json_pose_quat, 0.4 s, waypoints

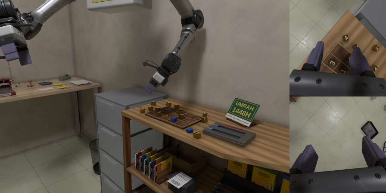R 517 -33 1203, 0 35 -94, 72 65 24, 94. L -4 187 1026, 9 -63 -77, -95 -28 12, 56. Camera 889 738 1260, -81 -53 -26, -55 84 0
{"right": {"position": [0.517, -0.033, 1.203], "rotation": [0.068, -0.385, -0.906, -0.164], "gripper": 0.094}, "left": {"position": [-0.004, 0.187, 1.026], "rotation": [0.243, 0.765, -0.549, 0.232], "gripper": 0.056}}

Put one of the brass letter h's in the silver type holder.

{"right": {"position": [0.517, -0.032, 1.203]}, "left": {"position": [-0.075, 0.147, 0.976], "rotation": [0.296, 0.591, -0.720, 0.212]}}
